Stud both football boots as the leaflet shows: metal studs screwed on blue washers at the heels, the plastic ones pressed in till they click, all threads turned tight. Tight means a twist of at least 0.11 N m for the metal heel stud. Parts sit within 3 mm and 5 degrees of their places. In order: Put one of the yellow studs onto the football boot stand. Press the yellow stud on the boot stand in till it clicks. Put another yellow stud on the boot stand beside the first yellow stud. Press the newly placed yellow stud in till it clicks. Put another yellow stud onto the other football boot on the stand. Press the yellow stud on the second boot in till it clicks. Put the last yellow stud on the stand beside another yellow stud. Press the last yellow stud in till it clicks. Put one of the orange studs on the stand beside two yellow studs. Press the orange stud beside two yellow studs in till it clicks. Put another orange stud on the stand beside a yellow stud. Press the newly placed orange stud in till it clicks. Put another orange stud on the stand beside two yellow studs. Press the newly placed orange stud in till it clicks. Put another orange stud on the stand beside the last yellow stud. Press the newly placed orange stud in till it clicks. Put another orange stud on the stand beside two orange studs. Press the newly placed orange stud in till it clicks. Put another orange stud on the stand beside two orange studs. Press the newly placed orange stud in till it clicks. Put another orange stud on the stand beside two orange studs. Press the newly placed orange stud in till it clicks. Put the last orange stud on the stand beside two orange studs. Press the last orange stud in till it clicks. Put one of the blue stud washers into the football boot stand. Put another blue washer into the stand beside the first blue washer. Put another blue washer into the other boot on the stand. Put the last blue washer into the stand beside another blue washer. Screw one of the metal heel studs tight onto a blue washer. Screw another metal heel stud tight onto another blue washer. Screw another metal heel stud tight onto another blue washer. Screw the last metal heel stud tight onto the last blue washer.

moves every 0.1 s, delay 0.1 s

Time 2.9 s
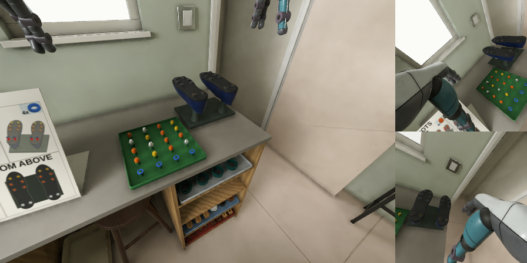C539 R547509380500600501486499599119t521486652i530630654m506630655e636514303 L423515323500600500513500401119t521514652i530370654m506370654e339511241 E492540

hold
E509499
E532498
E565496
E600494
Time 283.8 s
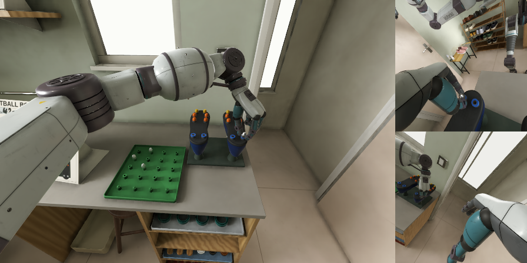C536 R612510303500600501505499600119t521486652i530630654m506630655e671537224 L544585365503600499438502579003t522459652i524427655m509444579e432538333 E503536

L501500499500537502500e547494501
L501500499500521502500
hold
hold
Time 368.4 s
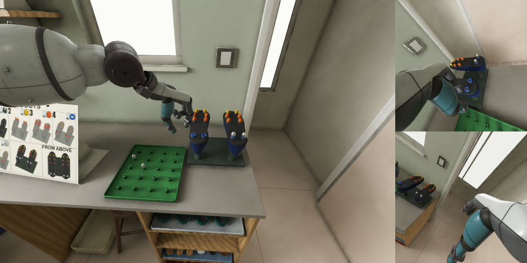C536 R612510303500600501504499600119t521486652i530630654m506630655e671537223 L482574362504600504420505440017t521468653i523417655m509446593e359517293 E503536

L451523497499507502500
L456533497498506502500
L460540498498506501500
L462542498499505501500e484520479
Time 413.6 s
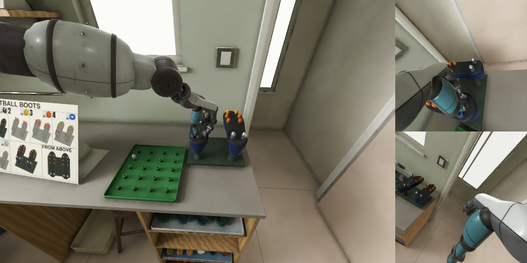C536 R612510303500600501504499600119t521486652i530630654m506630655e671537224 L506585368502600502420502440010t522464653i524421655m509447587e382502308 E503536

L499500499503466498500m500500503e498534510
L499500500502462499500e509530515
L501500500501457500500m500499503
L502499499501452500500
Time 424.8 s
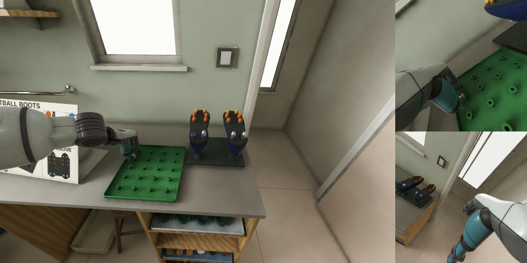C536 R612510303500600501504499600119t521486652i530630654m506630655e671537224 L429619372500600502490502401002t521458653i524426654m509446589e341533272 E503536

Lm500500496
Lm500500496
hold
Lm500500496
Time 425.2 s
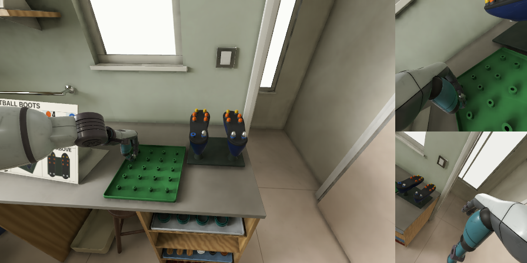C536 R612510303500600501504499600119t521486652i530630654m506630655e671537224 L429619372500600502490502401001t521457653i524426654m509446584e341533272 E503536

L500498500
L500494500
L501489500m500499498e498493498
L501484500
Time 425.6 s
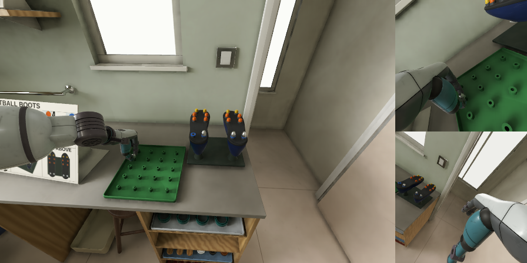C536 R612510303500600501504499600119t521486652i530630654m506630655e671537224 L429618372500600502490502401001t521457653i524426654m509446581e341533272 E503536

L506476499500498500500
L514468498500493500500
L525463499500488500500e513484519
L534463498500483500500e521478530
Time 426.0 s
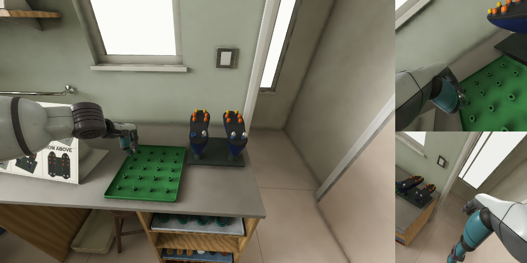C536 R612510303500600501504499600119t521486652i530630654m506630655e671537224 L432609372500600502494502400002t521457653i524426654m509445579e342530273 E503536

L538466498500481500500e527478536
L537469498500481501500e531478538
L534473498500481501500e533478537
L533473498500480501500e537476537
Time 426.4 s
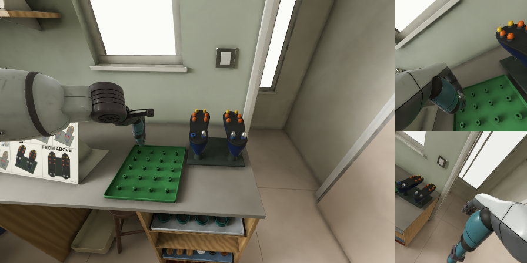C536 R612510303500600501505499600119t521486652i530630654m506630655e671537224 L446595371500600502519502402002t521457653i524426654m509445579e351522285 E503536

L532474498499480501500
L532474498499480501500
L532475498499480501500t504483495
L534475498500480501500e543479530
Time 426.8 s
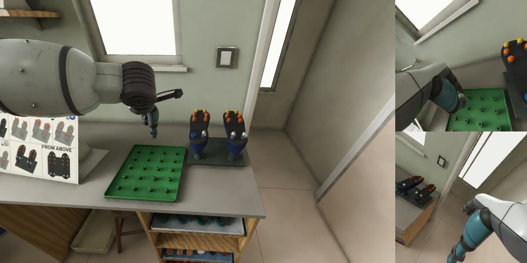C536 R612510303500600501504499600119t521486652i530630654m506630655e671537224 L457585370500600502543502410002t521457653i524426654m509445579e366513299 E503536

L536479498500481501500e547479529
L540483497500481501500e552484530
L545489497499481500500e559479528
L549496497499481500500e568464522
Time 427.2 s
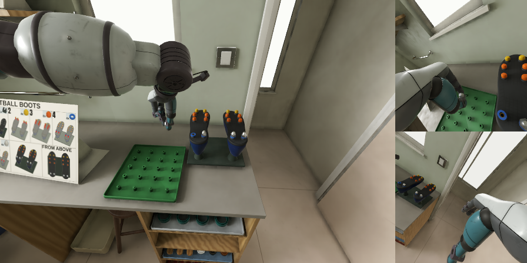C536 R612510303500600501504499600119t521486652i530630654m506630655e671537224 L473575369499600502569502427002t522457653i524426654m509445579e384506311 E503536

L547502498500483501500e566465517
L539507497500487501500e553485515
L527511498500492500500e533501512
L513515499500496500500e518508509
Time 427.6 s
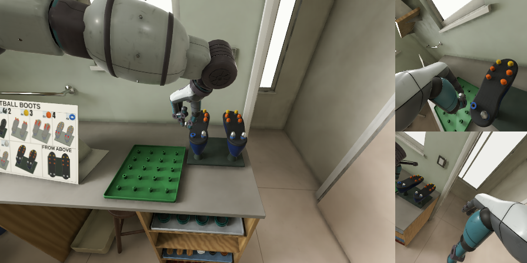C536 R612510303500600501505499600119t521486652i530630654m506630655e670537224 L491576368498600502584502446002t522457653i524426654m509445579e409495319 E503536

L504514500e508506505
L501511500
L501506500
hold
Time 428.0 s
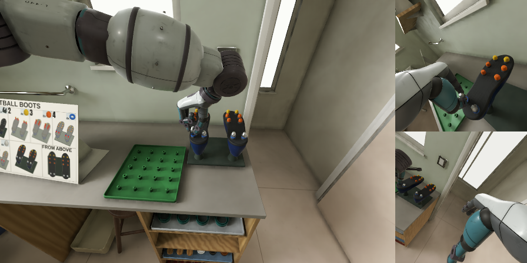C536 R612510303500600501504499600119t521486652i530630654m506630655e671537224 L495581367498600501586502449002t522457653i524426654m509445579e415497322 E503536

hold
hold
hold
hold
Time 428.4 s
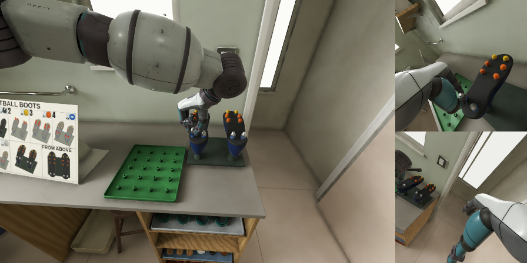C536 R612510303500600501504499600119t521486652i530630654m506630655e671537224 L495582367498600501586502449002t522457653i524426654m509445579e414498322 E503536

hold
L501501499
L501502499
L501504499
L500505499
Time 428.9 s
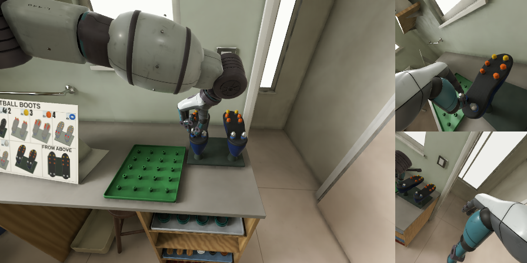C536 R612510303500600501504499600119t521486652i530630654m506630655e671537224 L495582367498600501586502449002t522457653i524426654m509445579e415498322 E503536

L500505500
L500504500
hold
hold
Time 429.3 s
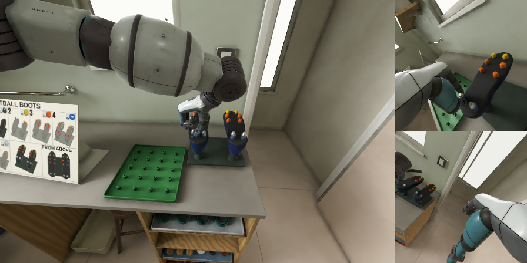C536 R612510303500600501504499600119t521486652i530630654m506630655e671537224 L495584367498600501586502449002t522457653i524426654m509445579e415499322 E503536

L500501500500514500500t503482494i503518494
L499500501500530500500i503519493e474496490
L498500502500545499500t503481494
L499500502500554499500e445501478
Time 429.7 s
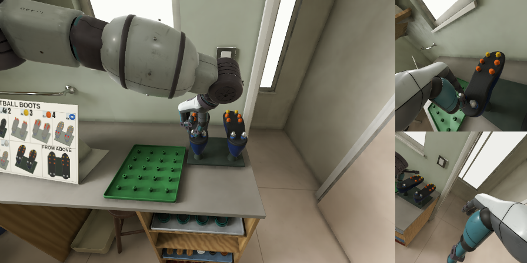C536 R612510303500600501504499600119t521486652i530630654m506630655e671537223 L495584367498600502579503438002t522457653i524426655m509445579e410498321 E503536

L499500502500558499500
L499500502500557500500e441514474
L499500502500552499500e448516475
L500501502500547498500e458512477
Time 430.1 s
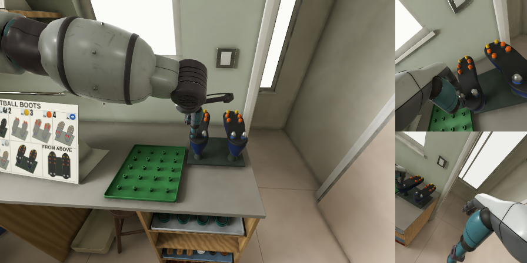C536 R612510303500600501504499600119t521486652i530630654m506630655e671537223 L495584368498600502505502400002t521457653i524426654m509445579e389501312 E503536

L500501502500543498500e470507481
L500500502500538498500
L500500502499533498500
L500501502499531499500e488511495
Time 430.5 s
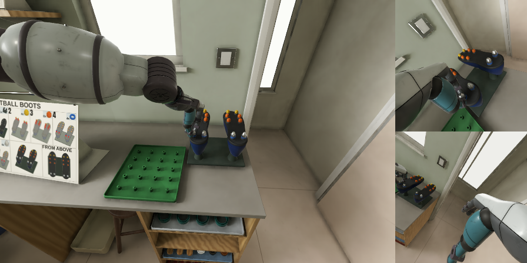C536 R612510303500600501504499600119t521486652i530630654m506630655e671537224 L495584368499600502446502416002t522458653i524426654m509445579e376504304 E503536

L501501502499531499500
L501501501499531499500e493529504
L501501501499531499500e495544509
L501501501499531499500
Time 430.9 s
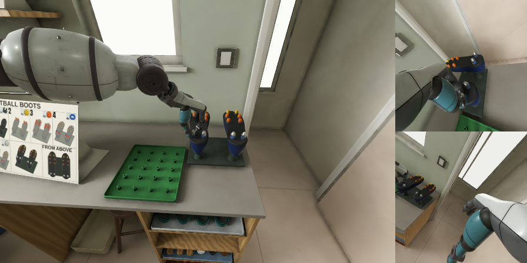C536 R612510303500600501504499600119t521486652i530630654m506630655e671537224 L496584369500600502418501443002t522458653i524427654m509445579e372511304 E503536

L501501501499532499500
L502501500499535500500
L502501500499539500500
L502501500499543500500e529522523
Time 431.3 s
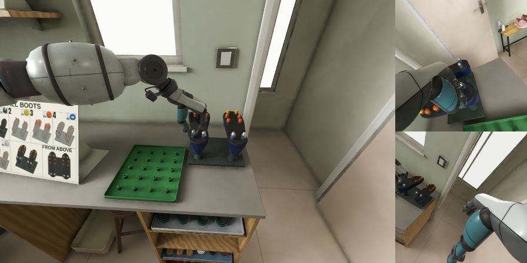C536 R612510303500600501504499600119t521486652i530630654m506630655e671537223 L496584369501600501400502491002t522458653i524426654m509445579e374526309 E503536

L502501500499549501500
L502501499499555501500e552512532
L502501499498559501500e557506530
L502501498499557502500e558498527
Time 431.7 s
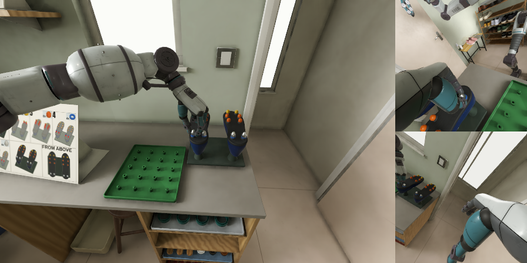C536 R612510303500600501504499600119t521486652i530630654m506630655e671537224 L496584369502600501417501556002t522457653i524426654m509445579e388533319 E503536

Re500499498 L502501498499549502500e552492521
L502501498499537502500
L501500499499520502500
hold
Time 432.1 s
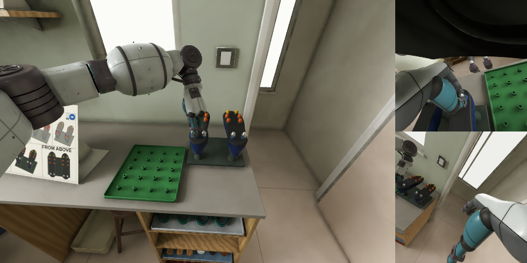C536 R612510303500600501505499600119t521486652i530630654m506630655e671537224 L497584368502600499472502596002t522458653i524427654m509445579e407532327 E503536

hold
hold
L501500498t502487496i502512496
Lt500497499i500503499
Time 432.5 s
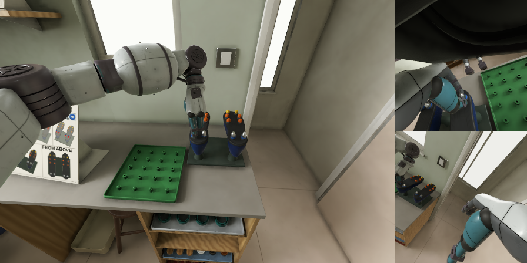C536 R612510303500600501504499600119t521486652i530630654m506630655e671537224 L497584368501600499478502598002t522458653i524427654m509445579e410532328 E503536

L500500498t500500499i500499500
L500500499500498500500t500499500
L500500500500486500500t500499500i500499500e488498496
L500500500500472500500t501500500i500498500
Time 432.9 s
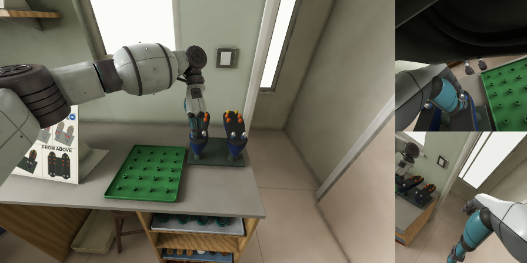C536 R612510303500600501504499600119t521486652i530630654m506630655e671537224 L497584368500600499477501597006t522461653i524426654m509445579e409532328 E503536

L499500500500458500500t500501500i499497500e458499483
L498501501500448499500t501501499
L497499501501443499500i500499500e445494473
L498499501501443498500t501500499e445489469
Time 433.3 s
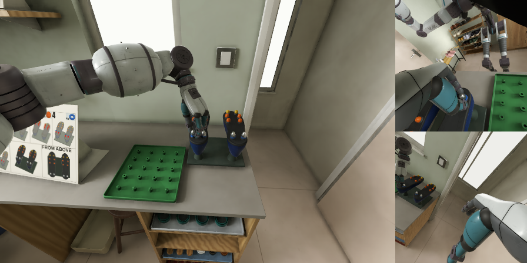C536 R612510303500600501504499600119t521486652i530630654m506630655e671537223 L497584368499600499430500571009t522463653i524423654m509445579e395531322 E503536

Re500501502 L499498500501448497500e454483471
L499500500501454497500t500501500i500499500m500500502
L499500502501458498500m500501503e473477477
L500502502501463498500i498496501m500500502
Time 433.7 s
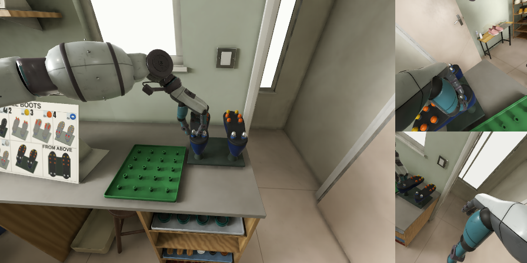C536 R612510303500600501504499600119t521486652i530630654m506630655e671537224 L497584368500600500401500513007t522463653i525426654m509445579e378524312 E503536

L500502502501466499500i498495501m500500502e489472485
L499501501501468499500i499496501m500500501e496468488
L499499500501469500500i500499500
L499499499501469500500t500499501i500501500
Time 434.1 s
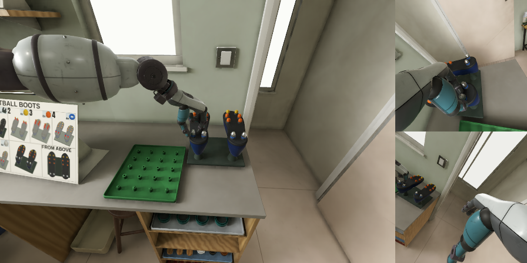C536 R612510303500600501504499600119t521486652i530630654m506630655e671537223 L496584369501600500408501461010t522464653i523422655m509445582e372513305 E503536

L500500499501469500500e503490499
L499500500501468500500m500500503e501509504
L499501500500464501500t499500500i500499500e505520511
L498500501501459501500
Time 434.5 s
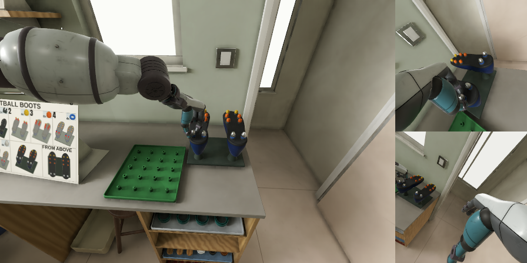C536 R612510303500600501504499600119t521486652i530630654m506630655e671537224 L496584368502600501438502422010t522463654i523422655m509445583e373509304 E503536

L499499500501454501500m500500503
L501498499501450501500e541488524
L501500498500446502500m500500503
L501500498500444502500m500500503e559488529
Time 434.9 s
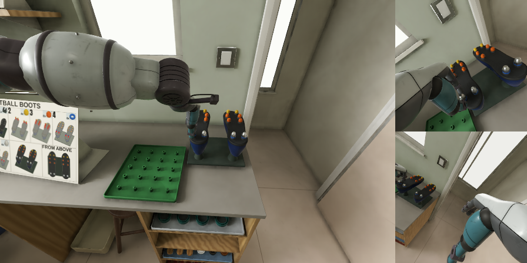C536 R612510303500600501504499600119t521486652i530630654m506630655e671537224 L495584368502600501497501400010t521463654i523421655m509446587e382510311 E503536

L501501499500443502500e561490527
L501500499500443503500m500500503e568477521
L501500498499446503500m500500503e566465512
L502498498499454503500e558461504
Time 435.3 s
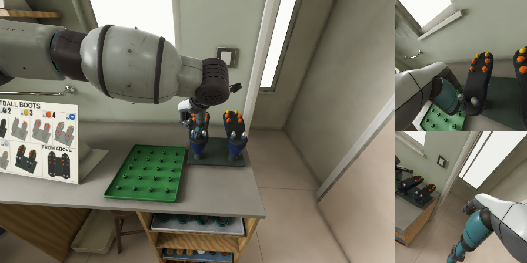C536 R612510303500600501504499600119t521486652i530630654m506630655e671537224 L495584368502600502570500429010t521463654i523421655m509446590e405505321 E503536

L501498498499467503500e545468499
L500498499499483502500
hold
L499499500499499501500
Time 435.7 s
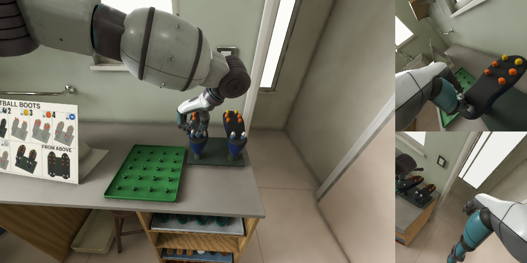C536 R612510303500600501504499600119t521486652i530630654m506630655e671537224 L495584367499600502595501470010t520463653i523421655m509446592e421493322 E503536

L500500500
hold
hold
hold
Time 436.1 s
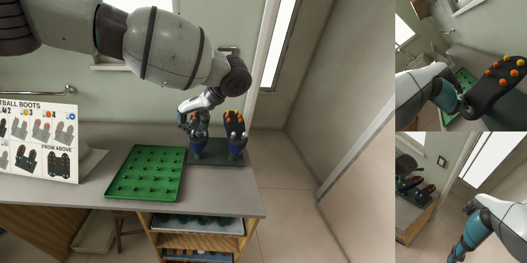C536 R612510303500600501504499600119t521486652i530630654m506630655e671537224 L496584367499600501596502471010t521463653i523421655m509446592e423493322 E503536

hold
L500500500500498500500t500497500i500502500
L500500500500496500500t500495500i500504500
Lt500495500i500504500
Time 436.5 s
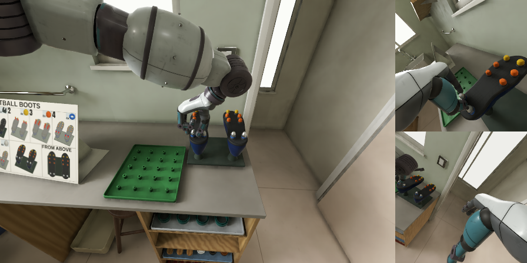C536 R612510303500600501504499600119t521486652i530630654m506630655e671537224 L496584367498600501596502472009t521462653i523421655m509446592e423493322 E503536

Lt500498500i500505500
Lt500501500i500505500
L499500500500502500500t501492498i501507498m500500499
L499501500500514500500t501483495i502513495m500500496e492494496
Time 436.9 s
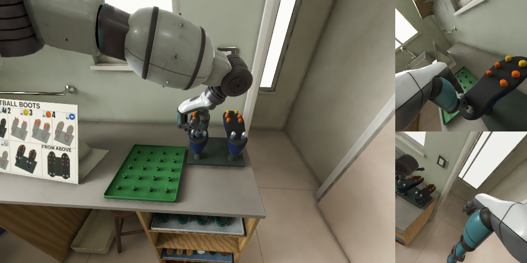C536 R612510303500600501504499600119t521486652i530630654m506630655e671537224 L496583367498600501597502474005t521460654i524425655m509446592e423493322 E503536

L500501501500528500500t502476492i503518493
L499500501500542500500t503478492i503518493m500500496e468492488
L498500502500552500500i503519493m500500496
L498500502500557499500t505479493m500500496e444500480
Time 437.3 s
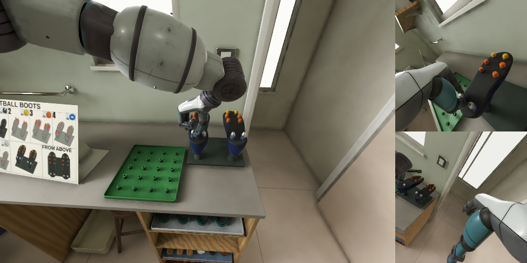C536 R612510303500600501504499600119t521486652i530630654m506630655e671537223 L495584368498600501586502450001t519457653i524426655m509446589e416491320 E503536

L499500502500558499500m500500496
L499500502500557499500e439512476
L499500503500555499500m500500496e442515475
L500500503500549498500
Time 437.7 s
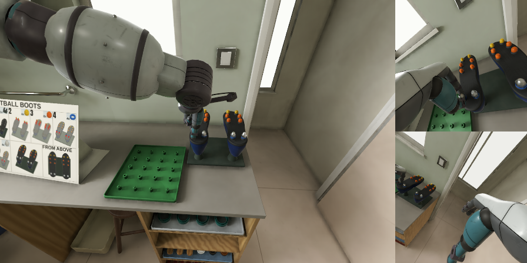C536 R612510303500600501504499600119t521486652i530630654m506630655e671537223 L496584368498600501513501401002t520458653i524427654m509445583e394493312 E503536

L500500502500542498500m500500497e465511482
L500500502500538498500m500499498e476504485
L501500502500535498500
L501500502499532498500
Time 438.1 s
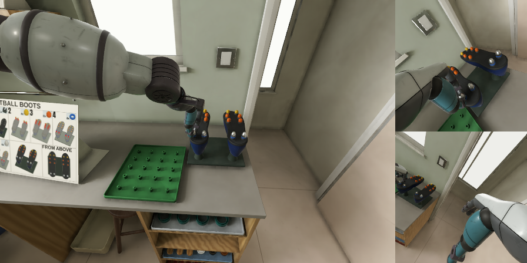C536 R612510303500600501504499600119t521486652i530630654m506630655e671537223 L496584368499600502452501412002t520458653i524427654m509445580e380496304 E503536

L501500502499530498500
L502500502499529499500e488532504
L502501501499530499500e487549508
L501501501499531499500e492555511
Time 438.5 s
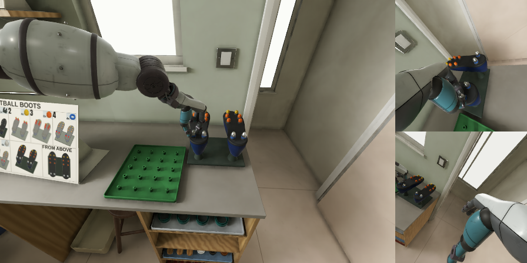C536 R612510303500600501504499600119t521486652i530630654m506630655e671537223 L496584368500600502422502438002t520458653i524427654m509444579e374504303 E503536

L501501501499532499500
L502501501499534500500
L502501500499538500500
L502501500498541500500e524525521
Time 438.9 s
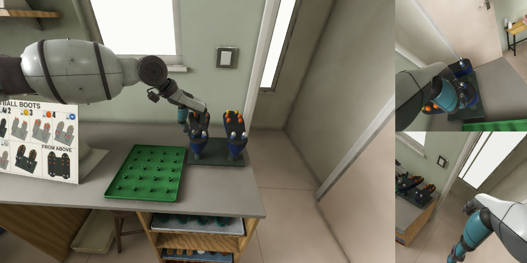C536 R612510303500600501504499600119t521486652i530630654m506630655e671537224 L496584368501600502403502478002t521458653i524427654m509444579e374522308 E503536

L502501499498547500500
L503501499499553501500t505478493e546515530
L503501498499557501500
L503501498498558502500e559502529
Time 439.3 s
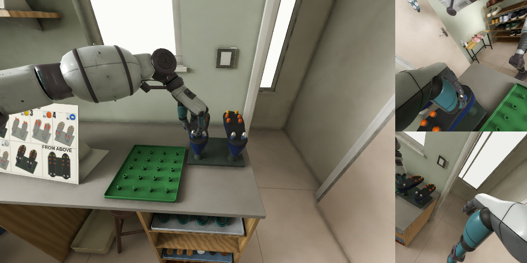C536 R612510303500600501504499600119t521486652i530630654m506630655e671537223 L496584368502600501412501548002t520458653i524427654m509444579e386532317 E503536

L502501498498552502500e554493523
L502500497499543502500
L501500497499529502500
hold
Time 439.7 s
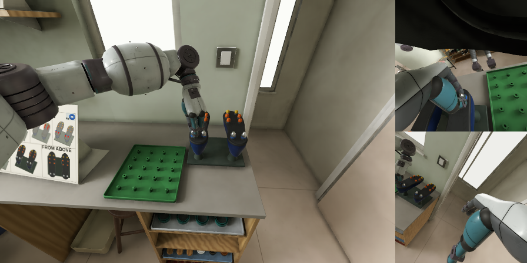C536 R612510303500600501504499600119t521486652i530630654m506630655e671537224 L497584368502600500461501592002t521458653i524427654m509444579e405531326 E503536

hold
Lt504478493i503516494
Lt502490497i501508497
Lt501500500i500499500
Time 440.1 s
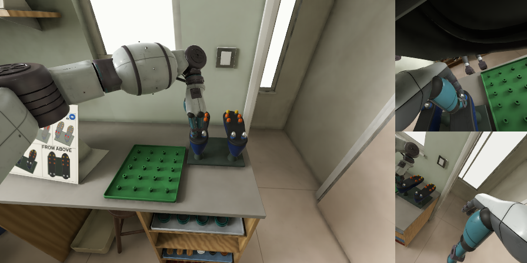C536 R612510303500600501504499600119t521486652i530630654m506630655e671537223 L497584368501600499478501597003t521459653i524427654m509444579e409531328 E503536

Lt500501500
hold
Lt501500500i500499500
Lt501500500i500498500
L500501500t500502499i499496500
